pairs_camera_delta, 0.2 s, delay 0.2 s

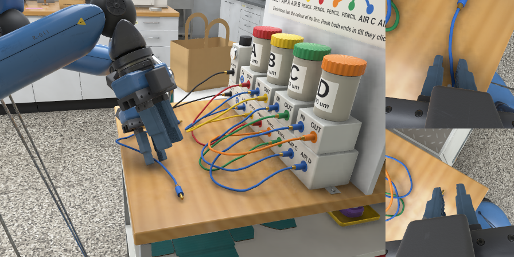R -42 18 552, 39 91 13, -56 35 -75, 21. L -84 66 729, 30 95 -9, -84 22 -51, 21. Base. Camera 415, 5 -89 -46

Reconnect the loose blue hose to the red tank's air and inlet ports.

R: position x=+1 y=+3 z=+7 rotation rx=-0.1 ry=+2.6 rz=+1.3 | L: position x=+2 y=-34 z=-6 rotation rx=+4.4 ry=-4.6 rz=+1.3
